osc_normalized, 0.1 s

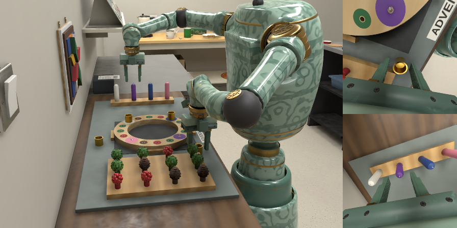R 503 -374 137, 0 0 -100, -100 8 0, 48. L 314 162 34, 0 0 -100, -99 -12 0, 48. Base. Camera 564 1165 557, -14 -92 -36, -99 16 0

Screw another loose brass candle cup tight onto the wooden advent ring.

[0.000, 0.000, 0.000, 0.000, 0.000, 0.000, 0.12, -0.004, -0.001, 0.002, 0.000, 0.000, 0.000, 0.85, 0.000, 0.000, 0.000]
